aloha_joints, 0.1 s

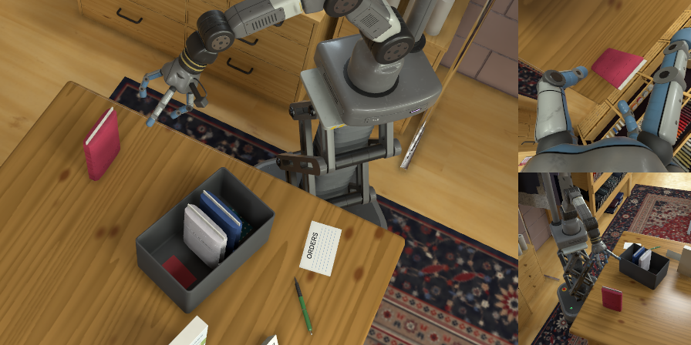R joints 88 33 73 4 41 38, 54 -571 1175, 7 -54 -84, -63 -68 39, 65, tips 0 -39 123, 95 0 110, 0 39 123, -95 0 110. Torso joints 325. Camera 967 -814 2554, -43 25 -87, 33 94 11
[1.531, 0.579, 1.278, 0.073, 0.707, 0.656, 0.52, 0.000, -0.039, 0.123, 0.095, 0.000, 0.110, 0.000, 0.039, 0.123, -0.095, 0.000, 0.110, 0.325]

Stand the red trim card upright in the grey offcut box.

[1.647, 0.648, 1.265, 0.467, 0.636, 0.416, 0.52, 0.000, -0.039, 0.123, 0.097, 0.000, 0.109, 0.000, 0.040, 0.123, -0.097, 0.000, 0.109, 0.325]
